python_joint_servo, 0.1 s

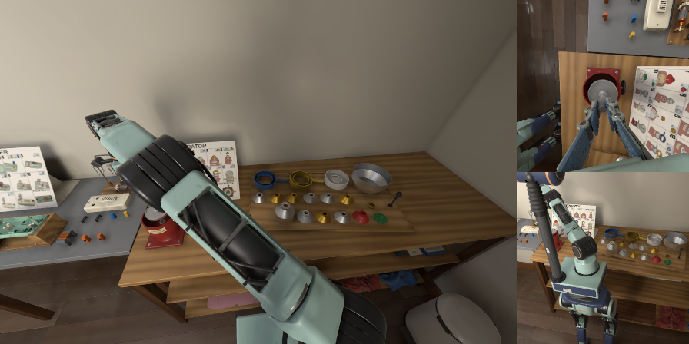R joints -53 56 -18 48 15 78 110, 490 477 242, -1 0 -100, 94 34 -1, 15. Torso joints 418. Base. Camera 3 126 761, 74 -8 -67, -11 -99 0
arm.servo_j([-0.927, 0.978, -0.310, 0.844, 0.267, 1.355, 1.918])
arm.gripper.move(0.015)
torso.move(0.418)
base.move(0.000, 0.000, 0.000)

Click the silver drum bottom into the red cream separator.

arm.servo_j([-0.935, 0.987, -0.308, 0.867, 0.268, 1.323, 1.921])
arm.gripper.move(0.000)
